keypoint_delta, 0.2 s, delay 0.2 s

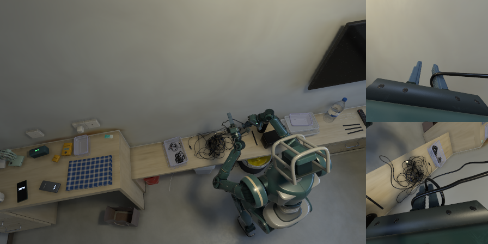R 341 1573 864, -67 74 2, -74 -67 7, 9. L 209 1367 838, -27 -40 88, 21 86 46, 27. Base. Camera 1998, -6 86 50, 100 7 0

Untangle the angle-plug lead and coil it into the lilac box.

R521490424523473375537483365 L484496499550495504539505513 B500500500
